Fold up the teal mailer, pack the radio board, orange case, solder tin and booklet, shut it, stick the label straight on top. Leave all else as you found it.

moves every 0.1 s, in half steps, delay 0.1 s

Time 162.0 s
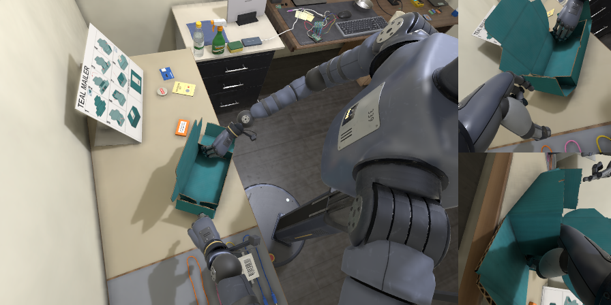C563 R501728357430571508481493402000t516541623i520552625m504552625r488552621l472553609e600654404 L502697272496600507550508414053t515500624i515407625m506456574r490460566l479461559e541606187

hold
hold
L495500503
hold
hold
hold
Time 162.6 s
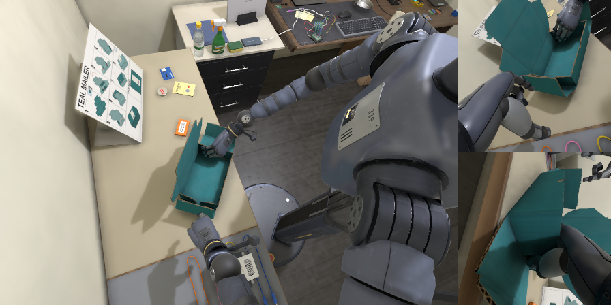C563 R501728357430571508481493402000t516541623i520552625m504552624r488552621l472553609e600654404 L502697272496600507550508414053t515500624i515407625m506456574r490460566l479461559e540606187

Li500499500m500500501
Lt500503500i502496500m499499512r500501505l500500501
Lt500507500i504492500m498489533r499499525l501502514
Lt500511499i505493500m498459547r497474550l499491538
Lt500509499i504492499m499446539r496446551l493459547
Lm500455518r498436529l491438530
Lm500472502l494448507
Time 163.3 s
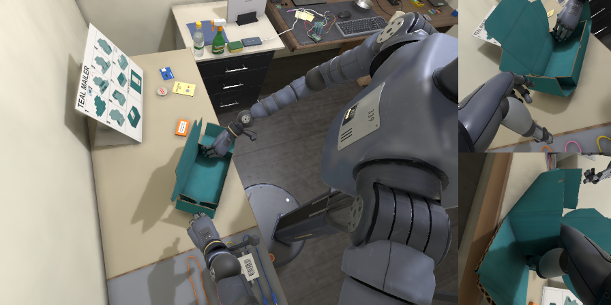C563 R501728357430571508481493402000t516541623i520552625m504552624r488552621l472553609e600654404 L502697272496600507550508414085t515510624i520398625m504423623r488439615l478453598e540606187

Lt500501500m500487499r501482498l499473494
Lr500493499l501489495
L494510497504502503500t500498501i500501501m500501500r500499500l500494497
L489524490509506506500t500492502i500504501m500504500
L486534484515510508500t500496501i500504501m500504500r500504500l499500500
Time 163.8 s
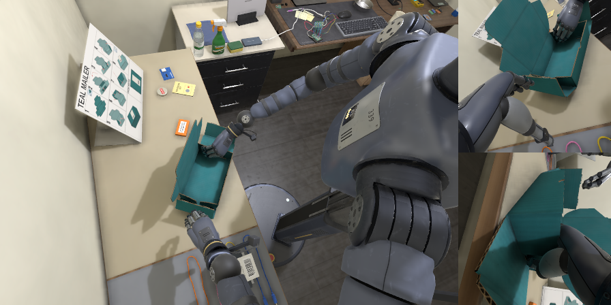C563 R501728357430571508481493402000t516541623i520552625m504552625r488552621l472553609e600654404 L501698272495600509549510413096t515512623i521395624m504395625r487394622l473399604e540606187

L484536483517512511500t500490503i500508502m500503500r500504500
L486536486515510510500t500498500i500504500m500503500r500502500l500502501
L485536490515510510500t500493502i500504501m500502500r500504500l500502501
L488534498515512510500t500484502i500507501m500504500r500506500l501504502
L490530511515512510500t500500499i500502500m500504500r500504500l500501500
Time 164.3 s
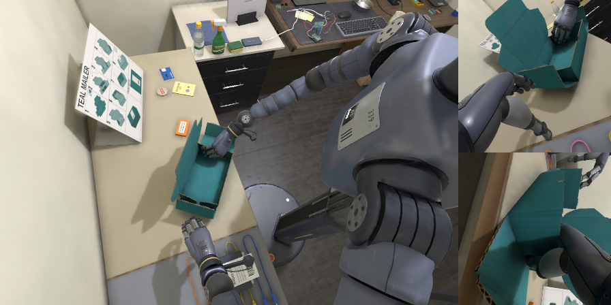C563 R501728357430571508481493402000t516541623i520552625m504552625r488552621l472553609e600654404 L498707268487596524538527412087t515503625i521403626m504400625r487399622l472400604e539609189

L493528519513514510500m500505500r500504500l500501501
L494524523511514510500t500509498i501499499m500504500r500504500l500501501
L494518527511512510500t500500499i500501499m500505500r500504500l500506503
L495510530509512509500i500502500m500504500r500504500
L495504530506514511500i500503500m500505500r500504500
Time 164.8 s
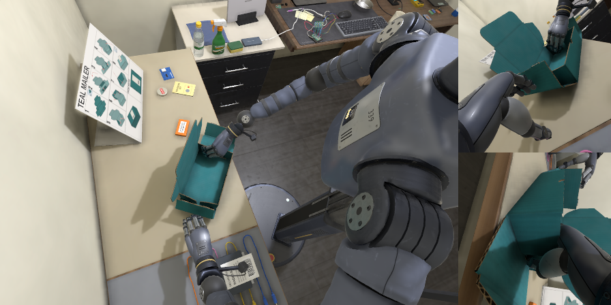C563 R501728357430571508481493402000t516541623i520552625m504552624r488552621l472553609e600654404 L496714273481591537524541412080t515502625i521406626m504407625r488406622l472404606e537619194

L495498532504512511500t500497500i500504500m500504500r500504500l501504501
L497498532505512509500t500496500m500505500r500504500l501505501
L497498534505514509500t500496500i500503500m500504500r500505500
L495498534505514509500t500491500i500504500m500505500r500505500l500505500
L495498534504512511500t500496500i500504500m500504500r500505500
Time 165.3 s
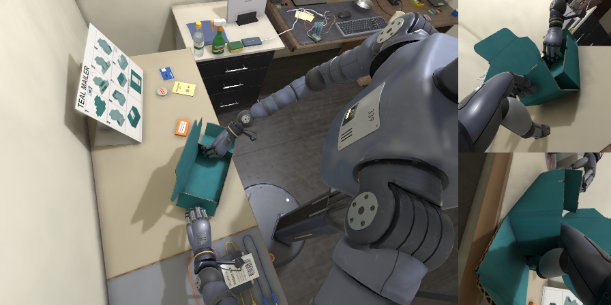C563 R501728357430571508481493402000t516541623i520552625m504552624r488552621l472553609e600654404 L496713283477586546506548412067t515495625i521412626m504414625r488413622l473412609e534624198

L495500534502514512500t500496500i500504500m500505500r500505500l500505500
L494500538502516514500t500497500i500504500m500504500r500504500
L493500541501516518500t500496500i500504500m500505500r500505500l500504500
L495500546501518520500t500496500i500505500r500504500
L490500547499518522500t500496500i500505500m500503500r500504500l500503500
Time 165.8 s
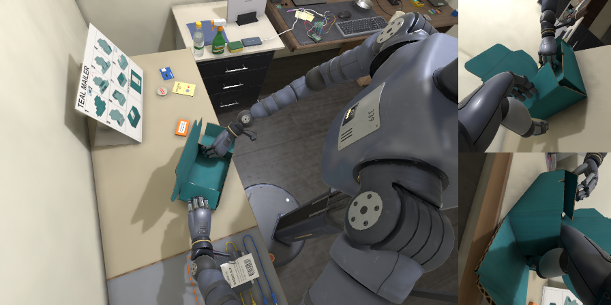C563 R501728357430571508481493402000t516541623i520552625m504552624r488552621l472553609e600654404 L495712292473582551488550414055t515489625i521418625m504420625r488420622l473418609e532628202

L490504551494516525500t500496500i501505500r500502500
L489516547483512528500t500496500
L486528536473502530500t500494499i500504499m500503499
L486536522464496525500t501484497i500509499m500506499r500503500l500503500
L490540513459494516500t500492499i500505500m500504500r500506500l500506500
